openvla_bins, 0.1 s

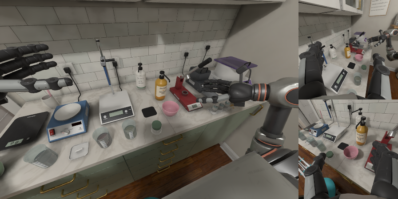R 246 -31 441, -75 -5 66, 59 -50 63, 120, tips 0 -70 146, 23 68 147, 0 68 147, -23 68 147. L -234 -77 242, 69 -42 58, 71 56 -43, 126, tips 0 76 145, 23 -74 147, 0 -74 147, -23 -74 147. Camera 504, 0 -75 -66

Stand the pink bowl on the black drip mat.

122 137 143 127 134 125 246 128 128 128 128 128 128 128 128 128 128 128 128 128 128 128 128 128 128 255 128 128 128 128 128 128 128 128 128 128 128 128
